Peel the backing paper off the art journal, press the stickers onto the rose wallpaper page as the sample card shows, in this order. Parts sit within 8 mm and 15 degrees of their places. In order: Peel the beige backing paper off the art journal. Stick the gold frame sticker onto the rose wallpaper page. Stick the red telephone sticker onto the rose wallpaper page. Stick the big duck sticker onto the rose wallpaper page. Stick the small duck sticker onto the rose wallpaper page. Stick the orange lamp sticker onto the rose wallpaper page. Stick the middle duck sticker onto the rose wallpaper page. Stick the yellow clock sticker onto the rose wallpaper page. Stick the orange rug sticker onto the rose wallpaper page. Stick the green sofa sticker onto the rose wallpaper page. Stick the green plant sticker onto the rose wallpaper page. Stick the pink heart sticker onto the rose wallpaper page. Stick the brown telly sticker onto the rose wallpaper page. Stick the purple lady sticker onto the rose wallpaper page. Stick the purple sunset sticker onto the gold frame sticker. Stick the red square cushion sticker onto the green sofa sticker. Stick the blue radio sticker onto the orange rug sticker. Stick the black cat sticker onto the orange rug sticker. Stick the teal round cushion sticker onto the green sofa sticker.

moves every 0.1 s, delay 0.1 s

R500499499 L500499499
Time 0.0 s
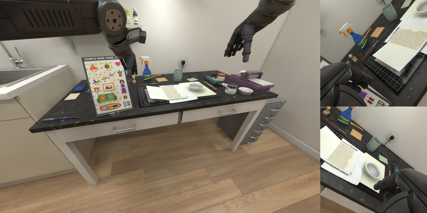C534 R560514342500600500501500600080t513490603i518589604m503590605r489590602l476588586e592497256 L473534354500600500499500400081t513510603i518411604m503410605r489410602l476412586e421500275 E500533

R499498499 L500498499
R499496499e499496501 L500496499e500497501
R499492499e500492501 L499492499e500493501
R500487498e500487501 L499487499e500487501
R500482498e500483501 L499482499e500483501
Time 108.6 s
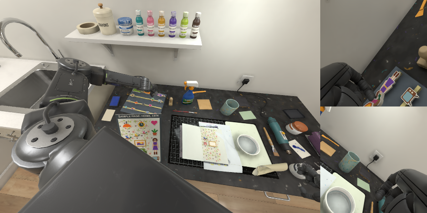C555 R623616251508596529524470592022t514515590i514563592m506537562r492534555l482533550e585582149 L491645379500600500459500409003t515472590i515452592m506462553r492465547l482465543e422562330 E531554

L561486460500496500500e537504515
L561490460500496500500e544506515
L562494459499496500500
L562496459
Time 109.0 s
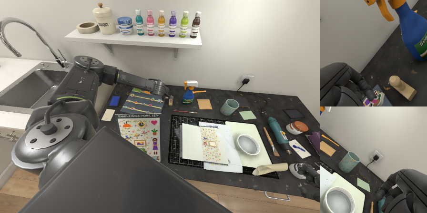C555 R623615251508596529524470592022t514515590i514563592m506537562r492534555l482533550e585582149 L511641367500600501463500407003t515472590i515452592m506462553r492465547l482465543e432563334 E531554

L562500459500497500500
L562502459500497500500e561515504
L562505459500497499500e564516500
L562507459500497499500e566516495
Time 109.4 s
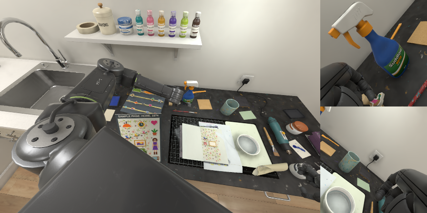C555 R623616251508596529524470592022t514515590i514563592m506537562r492534555l482533550e585582149 L531641354500600500467500406003t515472590i515452592m506462553r492465547l482465543e450568337 E531554

L562509459500497499500e569512491
L561510459500497500500e574502487
L559512460e576493483
L557512463500498500500e575493477
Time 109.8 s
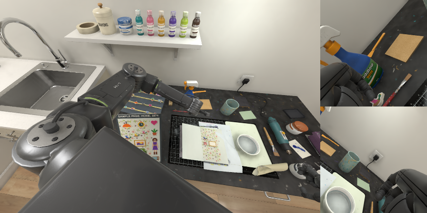C555 R623616251508596529524470592022t514515590i514563592m506537562r492534555l482533550e584582149 L553645339500600500470499405003t515472590i515452592m506462553r492465547l482465543e478571334 E531554

L550510467501498499500e562498475
L542508473501498499500
L531506479
L521505485500499499500
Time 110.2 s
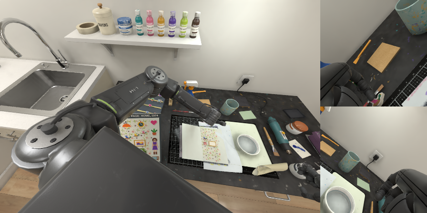C555 R623616251507596529524470592022t514515590i514563592m506537562r492534555l482533550e584582149 L566648331500600500472500404003t515472590i515452592m506462553r492465547l482465543e492570328 E531554

hold
L505501496
hold
hold
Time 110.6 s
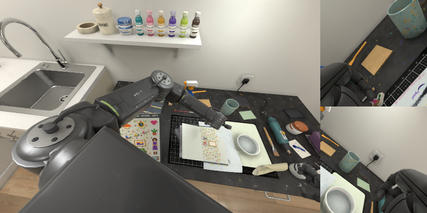C555 R623616251508596529524470592022t514515590i514563592m506537562r492534555l482533550e584582149 L571649328500600500473500404003t515472590i515452592m506462553r492465547l482465543e497572324 E531554

hold
Lt501494498i502507496r500499500
hold
hold
L498499500
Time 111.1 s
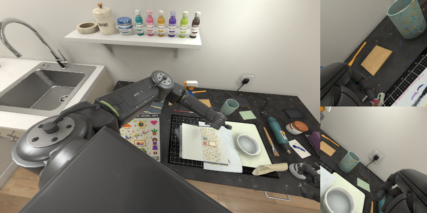C555 R623616251507595529524470592022t514515590i514563592m506537562r492534555l482533550e584582149 L571649328500600500473500404003t515472590i516452592m506462553r492464547l482465543e498572324 E531554

L497499501
hold
hold
hold
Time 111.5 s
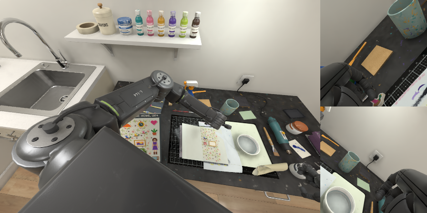C555 R623616251507595529524470592022t514515590i514563592m506537562r492534555l482533550e584582149 L570649328500600500473500404003t515472590i517452591m506462553r492464547l482465543e497572324 E531554

hold
B498496498
B494485491
B489473483
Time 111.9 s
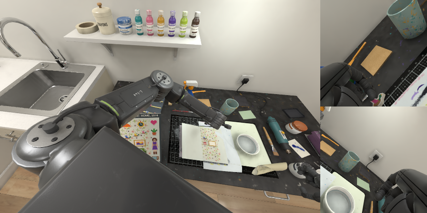C555 R623615250508596528524471592022t514515590i514563592m506537562r492534555l482533550e585582147 L571649328501600500473500404003t515472590i517452591m506462553r492464547l482465543e499572322 E531554

B487467480
B488470482
B493482489
hold
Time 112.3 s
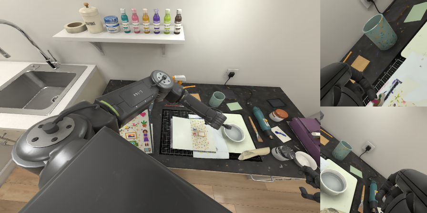C555 R622616252507595530525470592022t514515590i514563592m506537562r492534555l482533550e582583152 L569649330500600501473501404003t515472590i517452591m506462553r492464547l482465543e495573327 E531554

hold
hold
hold
hold
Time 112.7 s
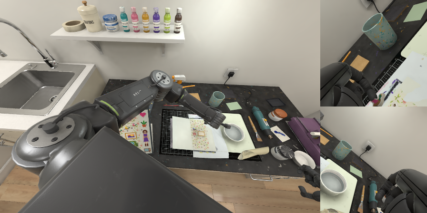C555 R623615250508596528524471592022t514515590i514563592m506537562r492534555l482533550e586582147 L571649328501600500473500404003t515472590i517452591m506462553r492464547l482465543e498572323 E531554

Lt502494497i500507496
hold
hold
hold
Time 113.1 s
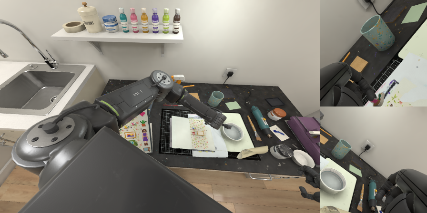C555 R623616251507595529524470592022t514515590i514563592m506537562r492534555l482533550e584583149 L570649329500600500473500404003t516473590i516452591m506462553r492464547l482465543e497572325 E531554

hold
hold
L499504499
L499510500
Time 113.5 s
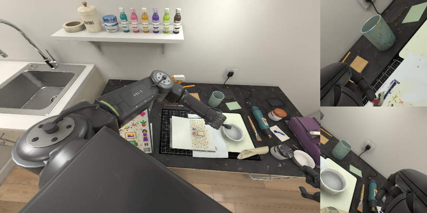C555 R623616251507595529524470592022t514515590i514563592m506537562r492534555l482533550e584582149 L570649328500600500473500404003t516473590i516452591m506462553r492464547l482465543e497573324 E531554

L499520500
L499528500
L499533499
L500535499
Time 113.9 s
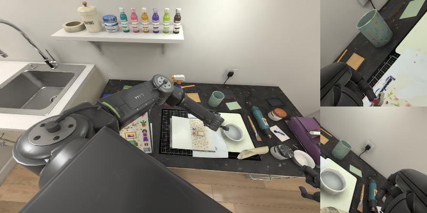C555 R623616251508596529524470592022t514515590i514563592m506537562r492534555l482533550e584582149 L571655328500600500473500404003t516473590i516452591m506462553r492464547l482465543e498576323 E531554

L500533499
L500530499
L499525499
L499520499e502518487
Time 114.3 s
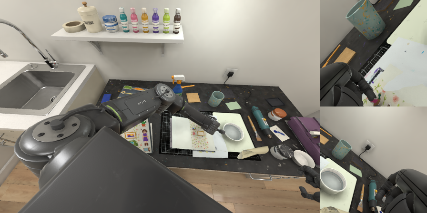C555 R623616251508596529524470592022t514515590i514563592m506537562r492534555l482533550e584582149 L571666328500600500473500404003t516473590i516452591m506462553r492464547l482465543e499583318 E531554

L499515499e500516489
L499511499500499500500t500495499i500505498e499514491
Lt500498499i500502499e498511494
Lt500501500i500499500
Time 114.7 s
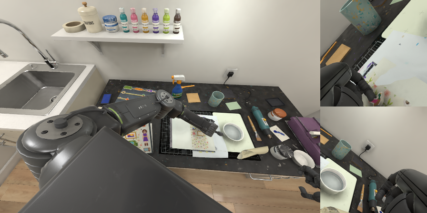C555 R623616251508595529524470592022t514515590i514563592m506537562r492534555l482533550e584583149 L571671328500600500473500404003t516473590i515452592m506462553r492464547l482465543e499589314 E531554

Lt500501500
Lt500502500i500498500
Lt500502500i500498500
Lt500504500i500497500
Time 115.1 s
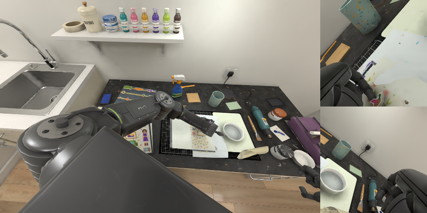C555 R623615251507595529524470592022t514515590i514563592m506537562r492534555l482533550e584582149 L571671328500600500474500404007t516475590i515449592m506462553r492464547l482465543e499589314 E531554

Lt500502500i500496500m500501502r500500501l500500501
Lt499500500m500501505r500500503l501502502
Li499498500m500502506r500501503l501502505
Lm500501506r500502505l500501503
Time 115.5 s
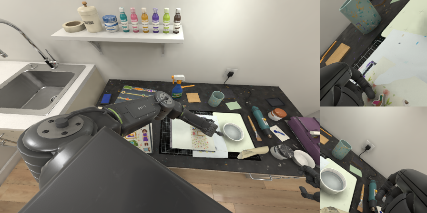C555 R623615251507595529524470592022t514515590i514563592m506537562r492534555l482533550e584582149 L571671328500600500474500404009t515477590i515446592m506463557r492465550l482467545e499589314 E531554

Lm500500505r500501503l500500502e498504498
Lr500500503l500500501
L498496500r500500502l500500501
L499493500t500497500i501503500r500500503l500500503
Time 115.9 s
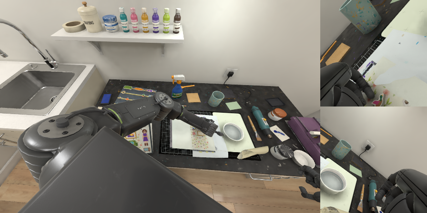C555 R623616251507595529524470592022t514515590i514563592m506537562r492534555l482533550e584582149 L571671328500600500474500404009t515476590i514445592m506464562r492466553l482467548e499590314 E531554

L499492500t500495500i501505500
L499493500i501505500
Li500505500
Li500505500
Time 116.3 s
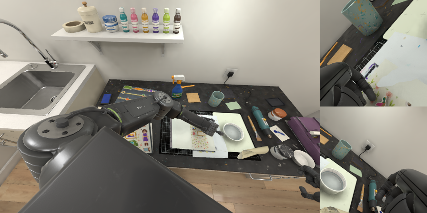C555 R623616251507595529524470592022t514515590i514563592m506537562r492534555l482533550e584582149 L571669328500600500474500404002t515472590i515451592m506464562r492466556l482467550e498589315 E531554

Lt500499500i501505500
L498500500t500497500i501505500
L498503500t500496500
L498505500t500496500i500503499
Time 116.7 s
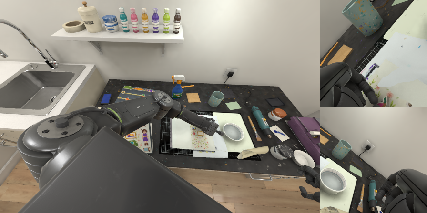C555 R623616251507595529524470592022t514515590i514563592m506537562r492534555l482533550e584582149 L571669328500600500474500404000t515469591i516457592m506463562r492466556l482467550e498590315 E531554

L499506499t500496500
L499506499t500496500
Lt500500499
L499504500t500498498i500503498r500500499l501500499
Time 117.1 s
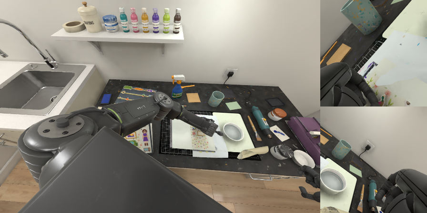C555 R623616251508595529524470592022t514515590i514563592m506537562r492534555l482533550e584583149 L571671329500600500474500404000t515467591i516457591m506463562r492466556l482467550e498590314 E531554

Lt501495497i501506497m500500498r500500497l501500498
L499503499t501493497i501506497m500500497
Ll500500498
Lm500500497r500500498l500500498
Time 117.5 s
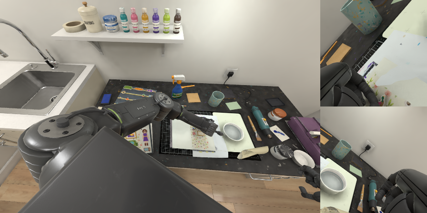C555 R623616251508595529524470592022t514515590i514563592m506537562r492534555l482533550e585582149 L571671329500600500474500404000t515467589i516458590m506463559r492466553l482467548e498591314 E531554

L499502498r500500498
L499497498m500500497r500500498l500500498
L498489499r500500498
L498475500i501506497m500500497r500500498l500499498
L494462504t501495497l500500499
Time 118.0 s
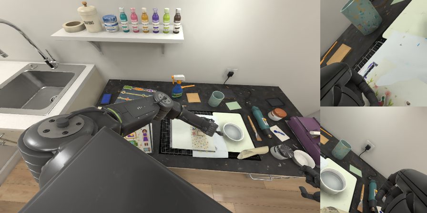C555 R623616251507596529524470592022t514515590i514563592m506537562r492534555l482533550e584582149 L571670328500600500474500404000t515466590i516458591m506463556r492466550l482467546e498590314 E531554

L484454514500501500500t500501499i500499499m500500501r499500500
L472454526500502500500t499511501i498488501m500500505r500500503l500500501e467472536
L461460537500502500500t499518501i497478501m499499506l500501505e456470538
L452467543500502500500t499517501i497479501m499500505
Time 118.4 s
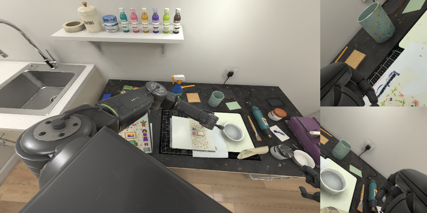C555 R623616251507595529524470592022t514515590i514563592m506537562r492534555l482533550e584582149 L564655335500600500472501404007t514475591i516448592m506463559r492466552l482467546e488581326 E531554

L447474546500503500500t499511500m500500503r500500502
L443477546500503500500
L441480545500503500500i499499500m500500501r500500502e440476521
L438484543500503501500
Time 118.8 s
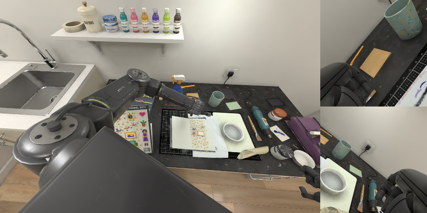C555 R623615251507595529524470592022t514515590i514563592m506537562r492534555l482533550e584582149 L548647349501600501469501405024t513486591i514435592m505463562r492466554l482467550e470574335 E531554

L436488541499503501500r500500502
L434491539499503500500
L432495535499503500500e438484500
L431499532500503500500e441485496
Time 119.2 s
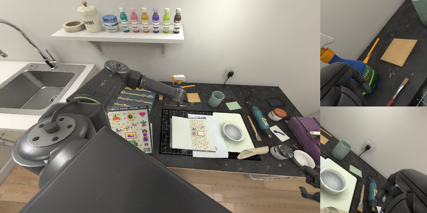C555 R623616250507595529524470592022t514515590i514563592m506537562r492534555l482533550e584582149 L528644362500600500466500406024t513486591i513435592m505463562r492466556l482467550e450569337 E531554

L430504527500503500500e444487492
L432507523500503500500
L438510517500503500500
L447510512500503500500
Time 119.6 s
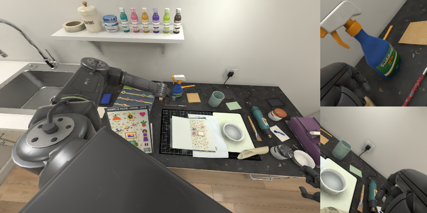C555 R623616251507595529524470592022t514515590i514563592m506537562r492534555l482533550e585582149 L509645370500600500463500407024t513486591i513435592m505463562r492466556l482467550e437566335 E531554

L460509508
L472506505
L484504502
hold
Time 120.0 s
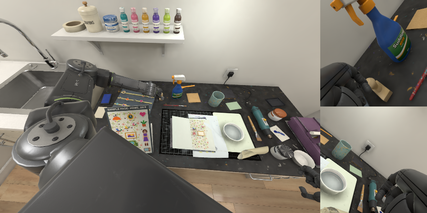C555 R623615251508595529524470592022t514515590i514563592m506537562r492534555l482533550e585582149 L496648373501600500461500408024t513486591i513435592m505463562r492466556l482467550e425565331 E531554

L496500500
hold
hold
hold
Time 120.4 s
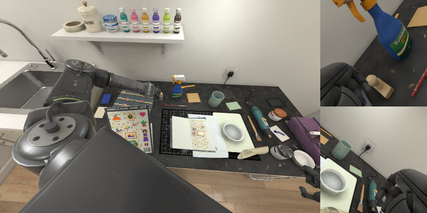C555 R623616251508596529524470592022t514515590i514563592m506537562r492534555l482533550e585582149 L495648373500600500461500408024t513486591i513435592m505463562r492466556l482467550e425565331 E531554

hold
hold
L500500499
L501500499
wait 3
B500501501
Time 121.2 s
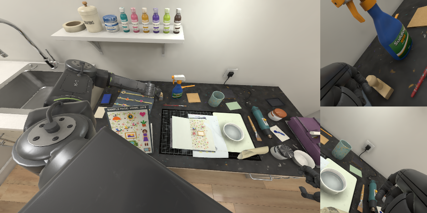C555 R623616251508596529524470592022t514515590i514563592m506537562r492534555l482533550e585582149 L496649373500600500461500408024t513486591i513435592m505463562r492466556l482467550e425565331 E531554

B500508506
B501522515
B501537525
B501548533
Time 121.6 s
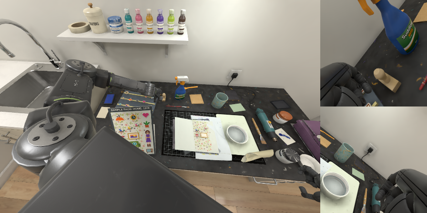C555 R622616251507595529525470592022t514515590i514563592m506537562r492534555l482533550e582583150 L494648374500600500461500408024t513486591i513435592m505463562r492466556l482467550e422565333 E531554

B501554538
B501556539
B501552537
B501543531
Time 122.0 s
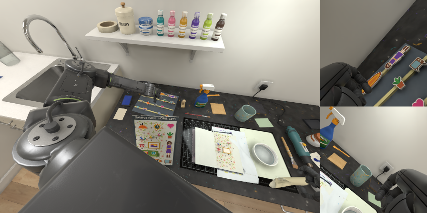C555 R623615250508596528524471592022t514515590i514563592m506537562r492534555l482533550e587582145 L496649372501600500461500408024t513486591i513435592m505463562r492466556l482467550e430565329 E531554

B501531522
B501516511
L503498497
hold
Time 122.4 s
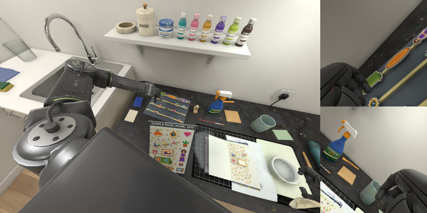C555 R624615250508596528524471592022t514515590i514563592m506537562r492534555l482533550e587582147 L497649372501600500461500408024t513486591i513435592m505463562r492466556l482467550e427565330 E532554

hold
hold
hold
hold
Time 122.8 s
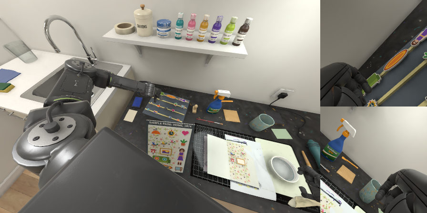C555 R623616251507595529524470592022t514515590i514563592m506537562r492534555l482533550e584582149 L496649373500600500461500408024t513486591i513435592m505463562r492466556l482467550e425565331 E531554

hold
hold
hold
hold
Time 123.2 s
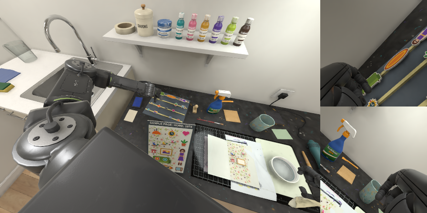C555 R623616251508595529524470592022t514515590i514563592m506537562r492534555l482533550e585582149 L496649373500600500461500408024t513486591i513435592m505463562r492466556l482467550e425565331 E531554

hold
L500506499
L501514499
L502526499
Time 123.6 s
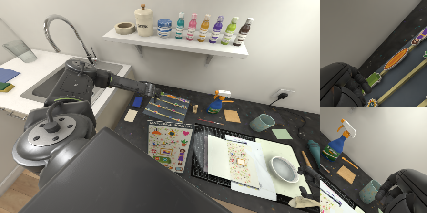C555 R623615251508596529524470592022t514515590i514563592m506537562r492534555l482533550e585582149 L496650373500600500461500408024t513486591i513435592m505463562r492466556l482467550e426566331 E531554

L503536499
L503541499
L503542498
L502537498
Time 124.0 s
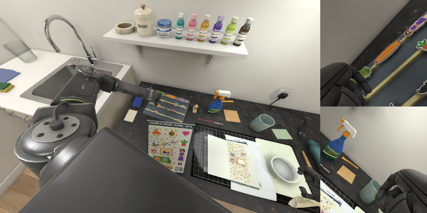C555 R623616251508596529524470592022t514515590i514563592m506537562r492534555l482533550e585582149 L497661373500600500461500408024t513486591i513435592m505463562r492466556l482467550e429571331 E531554

L501531498e516517500
L501522499e513512500
L500515499
L500508500
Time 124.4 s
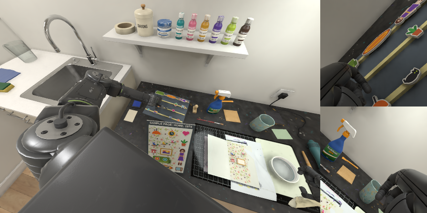C555 R623616251508596529524470592022t514515590i514563592m506537562r492534555l482533550e585582149 L498671373500600500461500408024t513486591i513435592m505463562r492466556l482467550e435577331 E531554

hold
hold
L499500499t500498500i500503500
L499500499t501495500i501505500
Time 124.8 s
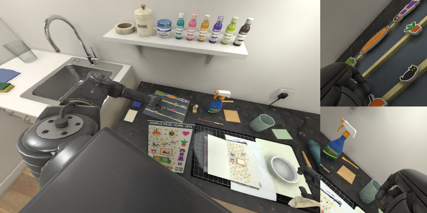C555 R623616251508596529524470592022t514515590i514563592m506537562r492534555l482533550e585582149 L498672373500600500461500408024t513486591i513435592m505463562r492466556l482467550e435578331 E531554

Li501505500
Li501505500
Lt500502500i501505500
Lt500503500i500501500
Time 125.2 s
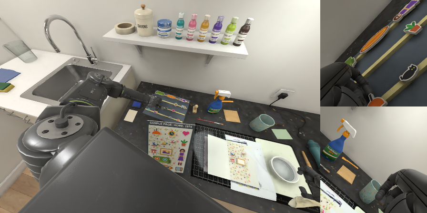C555 R623616251508596529524470592022t514515590i514563592m506537562r492534555l482533550e585582149 L498672373500600500461500408018t514483591i514441592m505463562r492466556l482467550e435578331 E531554

Lt500500499i500502499r500500499
Lt500496499i500505498m500500497r500500498l501499498
Lt500494498i501506497r500500497
Lt500495499
Lt500494499i501508498m500500497r500500498l500500498
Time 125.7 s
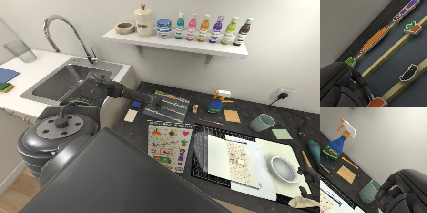C555 R623616251508596529524470592022t514515590i514563592m506537562r492534555l482533550e585582148 L498672373500600500461500408016t514482590i514442591m505463559r492466553l483467548e435578331 E531554

Lr500500498
Li501508498m500500497r500500498l500500498
Lm500500497r500500498l500500498
Lr500500498
hold
